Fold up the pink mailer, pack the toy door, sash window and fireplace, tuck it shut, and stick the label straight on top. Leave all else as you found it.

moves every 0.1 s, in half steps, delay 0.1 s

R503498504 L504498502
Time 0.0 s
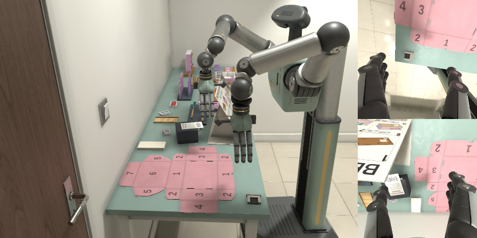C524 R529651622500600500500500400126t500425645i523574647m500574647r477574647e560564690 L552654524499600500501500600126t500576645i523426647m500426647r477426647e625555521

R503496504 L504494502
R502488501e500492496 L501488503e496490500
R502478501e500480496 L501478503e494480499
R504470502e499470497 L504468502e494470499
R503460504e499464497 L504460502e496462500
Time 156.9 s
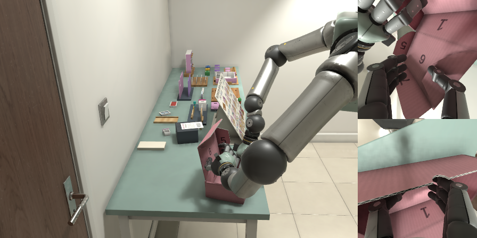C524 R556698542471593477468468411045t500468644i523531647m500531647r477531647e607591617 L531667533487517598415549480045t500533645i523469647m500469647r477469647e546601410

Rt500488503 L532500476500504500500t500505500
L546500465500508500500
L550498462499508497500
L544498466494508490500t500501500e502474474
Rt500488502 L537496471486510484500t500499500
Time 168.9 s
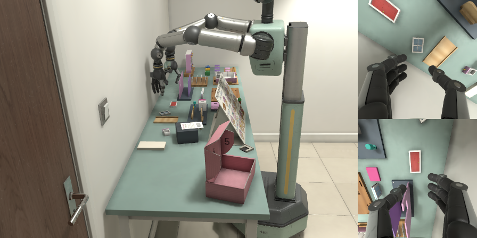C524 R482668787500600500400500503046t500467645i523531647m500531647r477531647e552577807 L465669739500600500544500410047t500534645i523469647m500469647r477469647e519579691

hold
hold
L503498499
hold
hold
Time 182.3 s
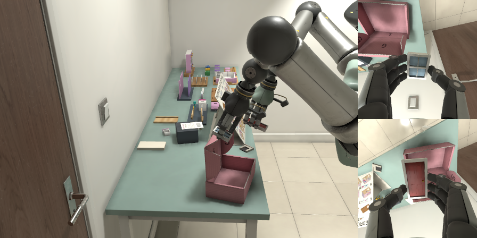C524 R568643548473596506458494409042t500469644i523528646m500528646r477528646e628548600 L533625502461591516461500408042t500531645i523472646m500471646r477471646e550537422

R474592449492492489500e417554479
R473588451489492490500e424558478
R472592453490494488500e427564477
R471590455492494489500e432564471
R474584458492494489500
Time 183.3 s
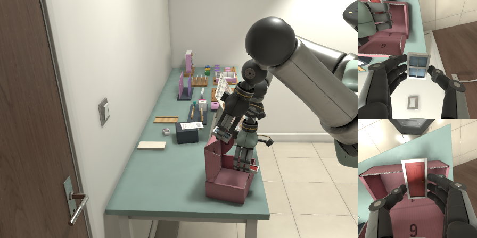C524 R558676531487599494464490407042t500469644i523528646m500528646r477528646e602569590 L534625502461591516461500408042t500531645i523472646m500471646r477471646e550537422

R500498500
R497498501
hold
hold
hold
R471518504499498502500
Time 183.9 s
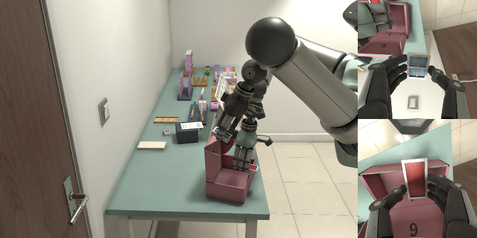C524 R558676531487599494464490407042t500469644i523528646m500528646r477528646e602569590 L534625502461591516461500408042t500531645i523472646m500471646r477471646e550537422

R443540507
R437558507
R445564502e466546470
R472562497e474540476
R498556495
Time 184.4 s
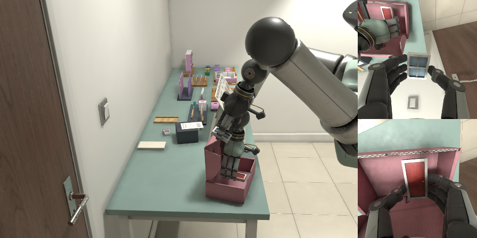C524 R544689532487599494465489407042t500469644i523528646m500528646r477528646e595580584 L533625502461591516461500408042t500531645i523472646m500471646r477471646e550537422

R508542497
R504528500
R502514501
hold
hold
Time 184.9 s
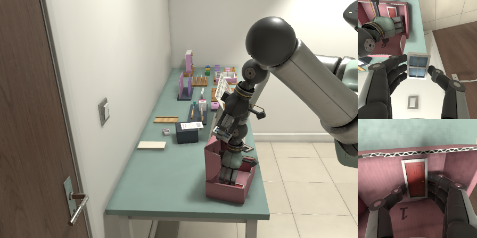C524 R544698532486599494465489407042t500469644i523528646m500528646r477528646e593585584 L534625502461591516461500408042t500531645i523472646m500471646r477471646e550537422

hold
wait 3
R504498500
hold
hold
hold
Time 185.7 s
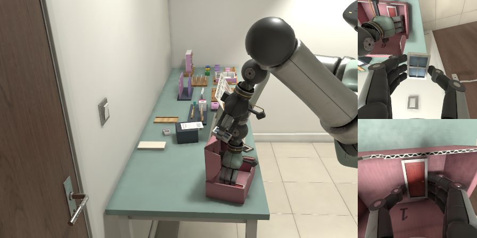C524 R544698532486599494465489407042t500469644i523528646m500528646r477528646e593585584 L534625502461591516461500408042t500531645i523472646m500471646r477471646e550537422

Rt500505499i500497499m500497499r500497499
Rt500501500i500499500m500499500r500499500
Rt500499500i500501500m500501500r500501500
Ri500501500m500501500r500501500
Rt500499500i500502500m500502500r500502500
hold
Rt500496500i500504500m500504500r500504500
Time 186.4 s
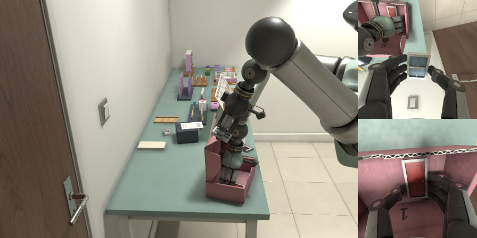C524 R544698532486599494465489407046t500467645i523530646m500530646r477530646e593585584 L534625502461591516461500408042t500531645i523472646m500471646r477471646e550537422

Ri500504500m500504500r500505500
Rt500497500m500504500
Ri500502500
R504480502
R504444500
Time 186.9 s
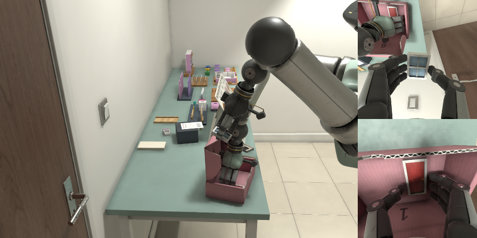C524 R545695532486599494465489407053t500464645i523534646m500535646r477535646e594584584 L534625502461591516461500408042t500531645i523472646m500471646r477471646e550537422

R518416500
R538414501e529438519
R556426514501502498500
R565448536502508496500
R567470558500512496500 L522498515499500497500
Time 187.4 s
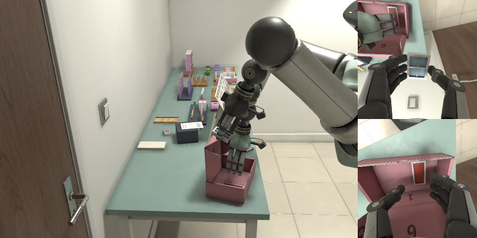C524 R555677535486599495463490408053t500464645i523534646m500535646r477535646e603570592 L534625502461591516461500408042t500531645i523472646m500471646r477471646e550537422

R567486576500516496500 L556498541498500490500
R567498585500520496500e566494560 L575504560497500487500
R568500587501520494500e569494554 L574516563498500486500
R562500586501520494500e574502554 L558536558499500484500
R555502587501520494500e575506551 L538558554499500484500
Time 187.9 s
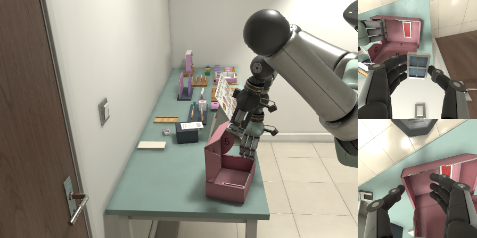C524 R573676558490599497447492416053t500464645i523534646m500535646r477535646e623568609 L550629516472595515461503408042t500531645i523472646m500471646r477471646e550535439

R542504590501520494500e571508542 L521576553499500484500
R527508594501520494500e563516536 L513584551498500486500
R517512602502520492500e555532534 L510590552500500487500
R506514606504520493500e542534528 L509590554501500485500
R500516605503520495500 L510590552499500484500
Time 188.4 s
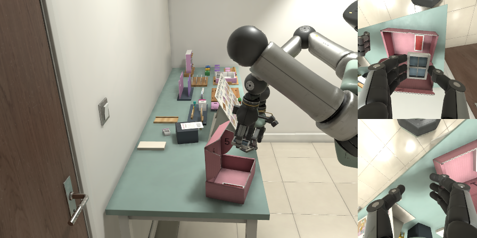C524 R580679585495600499431496427053t500464645i523534646m500535646r477535646e640574619 L554652531486598513462506408042t500531645i523472646m500471646r477471646e543549459

R496514603503520495500 L510588552498500486500e484564564
R498516604503520495500e516530512 L511590550501500485500e490568562
R496514603503520495500e511532510 L510586552501500485500e492572556
R499512578502516496500 L507566539501500489500e497558543
R500502536 L504530515
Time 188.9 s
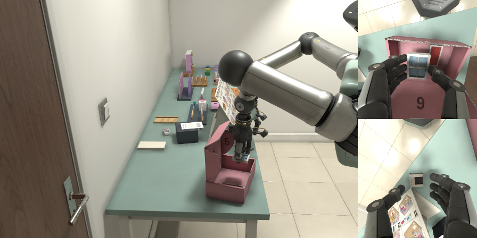C524 R579683613500600499419500441053t500464645i523534646m500535646r477535646e645580622 L557676546499599511463510408042t500531645i523472646m500471646r477471646e541567475

hold
L502496492
R501498494
hold
L500500500
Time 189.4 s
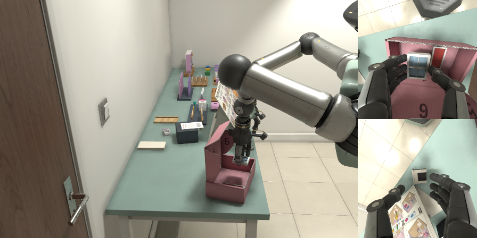C524 R579683613500600500419500441053t500464645i523534646m500535646r477535646e645580622 L557676546499599512463510408042t500531645i523472646m500471646r477471646e540567475

R497500496 L498500499
R498500495
hold
hold
hold
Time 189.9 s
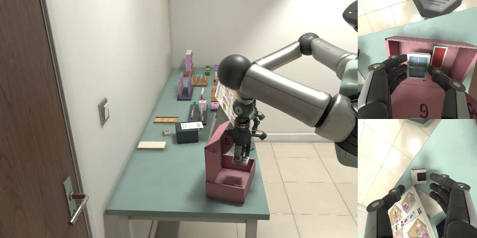C524 R578684613500600500419500441053t500464645i523534646m500535646r477535646e645581622 L557677546499599511463510408042t500531645i523472646m500471646r477471646e540567475

R498536499t500499500i500502500m500501500r500501500 L504530511
R494572499t500495500i500505500m500505500r500505500 L506560519499500497500
R493576501t500494500i500506500m500506500r500506500e474552498 L503572517
R496556500e483542498 L499564511
R500538496e486532497 L499556502
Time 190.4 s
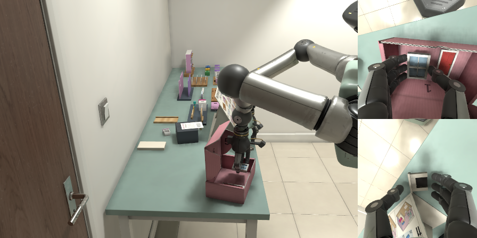C524 R577700613500600500419500441064t500459645i523540646m500540646r477540646e641590622 L557693550501599510463510407042t500531645i523472646m500471646r477471646e541578481

R502524496 L501546498
R502512496 L502536496
L502526496
Ri500501501 L501512498
Ri500502501
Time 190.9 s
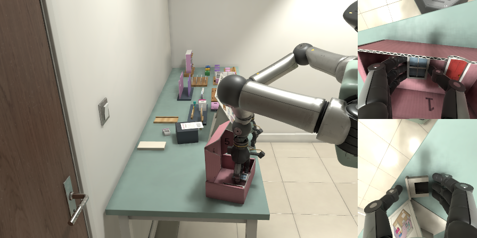C524 R577702613499600500419499441064t500458645i523540646m500540646r477540646e640592622 L557700550500599511463510407042t500531645i523472646m500471646r477471646e541584483

Rm500502501
Rr500502501 L499498497
hold
Ri500503501
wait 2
Rm500502500
hold
Rm500503500
Ri500504500r500502500
R501500498t500504500i500497500m500496500r500497500 Lt500495499i500503499m500503499r500503499
R501496498501500498500t500507500i500493500m500492500r500493500 Lt500499500i500501500m500501500r500501500
R501494498500500500500t500510500i500490500m500488500r500490500 L502478496t500501500i500499500m500499500r500499500e503480499
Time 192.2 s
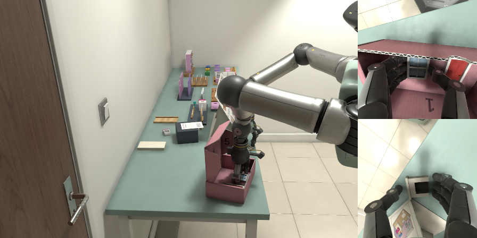C524 R576701613499600499419499441057t500462645i523536647m500537647r477537647e641592622 L557700550501599511463510407043t500532645i523471646m500471646r477471646e541584483

Rt500512500i500488500m500488500r500488500 L504442496i500499500m500499500r500499500
Rt500502500i500499500m500499500r500499500 L505414489t500501500i500499500m500498500r500498500
Rt500506499i500497499m500498499r500497499 L503406479i500498500
Rt500509498i500495499m500496499r500495499 L498414459503500499500t500504500i500496500m500496500r500496500e487440445
Rt500512498i500494499m500494499r500493499 L497434434509500495500e475452416
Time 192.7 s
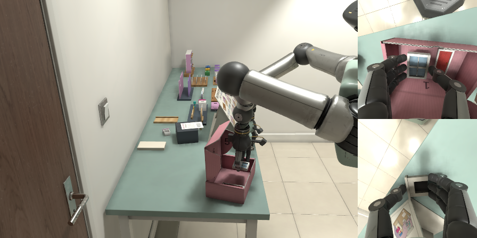C524 R577701613499600499419499441043t500469644i523530646m500530646r477531646e641591622 L557680545500599512463511408047t500533645i523469646m500469646r477468647e539570475

Ri500493499 L497448411515500492500i500497500m500497500r500497500
Rm500497500r500493499 L498462396518500491500i500498500m500498500r500498500
Ri500492499m500497500r500492499 L496472395521500490500
L488476398521502488500e480510336
Rt500510498m500498500 L472480408520502487500
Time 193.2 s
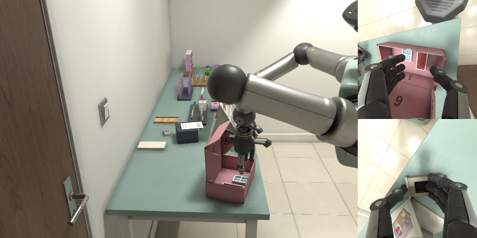C524 R576701613499600499419499441037t500470645i523530647m500525646r477531647e641591622 L555670520508595529464530412053t500536645i523466646m500466646r477466646e530566435

L455486415520500487500
L438494422521500488500
L423498431521500490500
L414500435521500490500e533556387
L413500437521502490500e534556410
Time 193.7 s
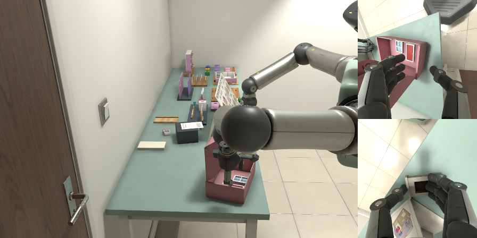C524 R576701613499600499419499441037t500470645i523530647m500525646r477531647e641591622 L537668500518586548468551420053t500536645i523466646m500466646r477465646e536579395

L433500451515502492500e524542443
L471500477506500496500e509518478
L496500496e500504496
Le496498503
L504498502500500500500
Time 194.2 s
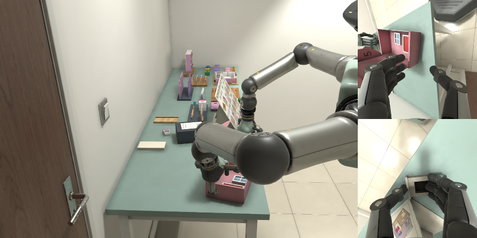C524 R577701613499600499419499441037t500470645i523530647m500525646r477531647e641591622 L528668493521582553470557424053t500536645i523466646m500466646r477465646e540585387

hold
hold
hold
hold
R504496500 L504498502
R504494500
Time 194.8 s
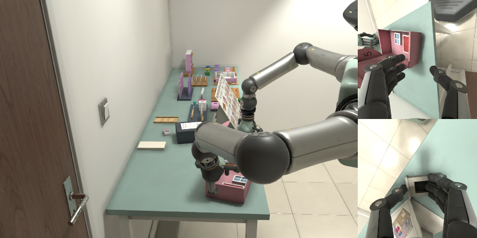C524 R577701613499600499419499441037t500470645i523530647m500525646r477531647e641591622 L528668493521582554470558424053t500536645i523466646m500466646r477465646e540585387

R503496499
hold
hold
R495478482
R488456465
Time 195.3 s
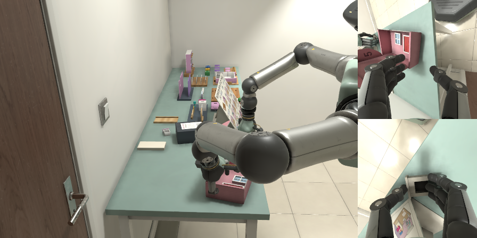C524 R576699612499600499419499441037t500470645i523530647m500525646r477531647e641590622 L528668494521582553470558424053t500536645i523466646m500466646r477465646e540585387

R484442456 L503498499
R487440454
R494438444504494502500
R506440434505486503500
R514444422507482504500e489466490
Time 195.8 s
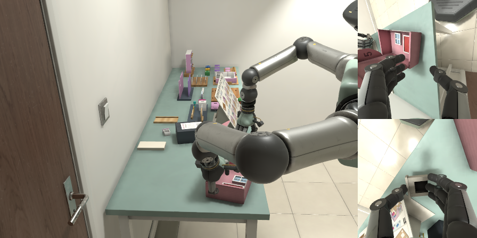C524 R574682596497600502423499436037t500470645i523530647m500525646r477531647e639583621 L528668494521582553470558424053t500536645i523466646m500466646r477465646e540585388

R517446410509480504500e480464486
R517448408511478505500e469458478
R515450407509478504500e461444470
R507460410509478504500e450446462
R497472411509478504500e437460456
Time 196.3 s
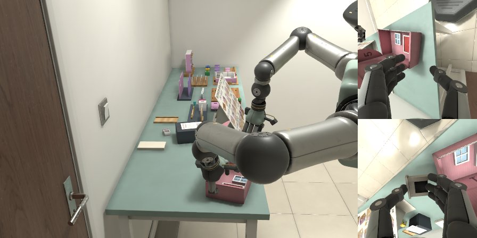C524 R577670574492599511436503423037t500470645i523530647m500525646r477531647e631570614 L528668493521582554470558424053t500536645i523466646m500466646r477465646e540585388

R479488416509480504500e424478447
R462504419508480506500e415492438
R450518422508478506500
R442524422509478504500
R440530423509478504500
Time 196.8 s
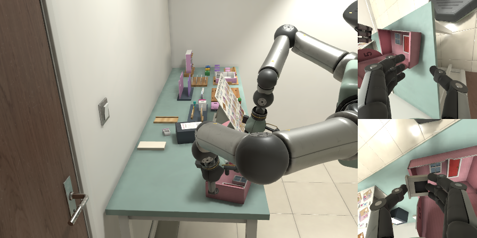C524 R564673550484597518454509411037t500470645i523530647m500525646r477531647e608568596 L528668493521582553470558424053t500536645i523466646m500466646r477465646e540585388

R443528430508480506500
R466516456504488504500e460508451
R492504485
hold
R504498504499500502500
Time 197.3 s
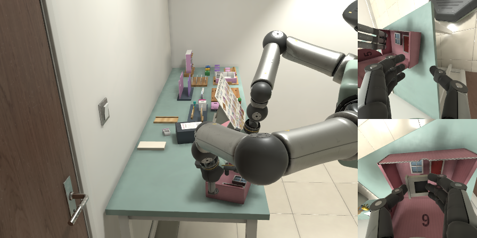C524 R558676541481596519461510409037t500470645i523530647m500525646r477531647e598570585 L528668493521582554470558424053t500536645i523466646m500466646r477465646e540585388

hold
R498502504
R486526515
R470552530
R461564539
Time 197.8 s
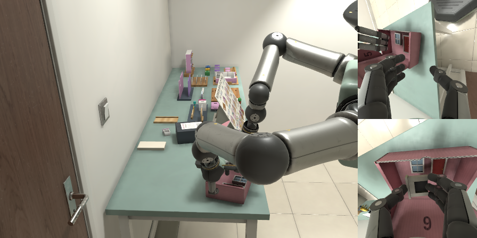C524 R554682545480596519461510409037t500470645i523530647m500525646r477531647e597575586 L528668493521582554470558424053t500536645i523466646m500466646r477465646e540585388

R459564538501498503500
R463556529
R469546518
R482534509
R496526503e493516492
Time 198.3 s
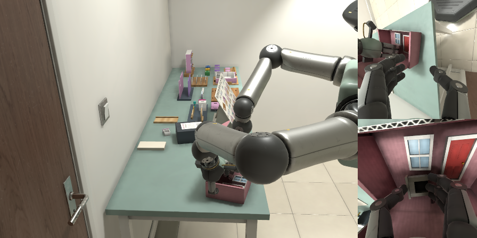C524 R544697551480596519461510408037t500470645i523530647m500525646r477531647e595586587 L528668493521582554470558424053t500536645i523466646m500466646r477465646e540585387

R502512501
hold
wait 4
Rt500505499i500496499m500501500r500496499
Rt500499500i500499500m500499500r500499500
Ri500501500m500501500r500501500
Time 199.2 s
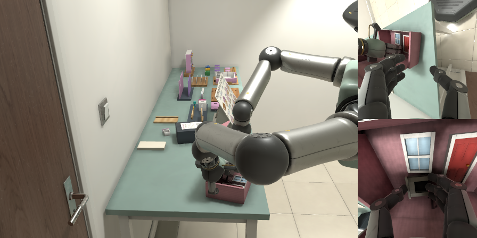C524 R544698551479596519461510408038t500470645i523530647m500525646r477531647e595586586 L528668493521582554470558424053t500536645i523466646m500466646r477465646e540585387

hold
Rt500499500i500501500m500502500r500501500
Ri500502500m500502500r500502500
Rt500495500i500505500m500506500r500505500
Rt500493500i500506500m500510501r500506500
Ri500504500r500504500
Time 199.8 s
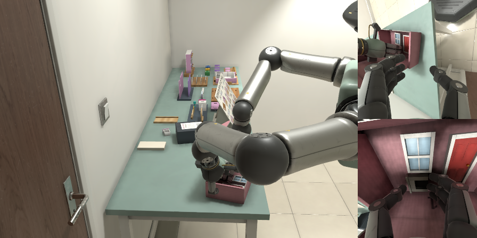C524 R544698551479596519461510408048t500465645i523535647m500531646r477536647e595586586 L528668493521582554470558424053t500536645i523466646m500466646r477465646e540585387

Rr500501500
hold
hold
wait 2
R521468493t500497500i500503500m500504500r500503500 L496486507501490489500t500504500i500496500m500496500r500496500
R540436482t500493500i500507500m500507500r500506500 L490474515500478478500t500506500i500493500m500493500r500494500
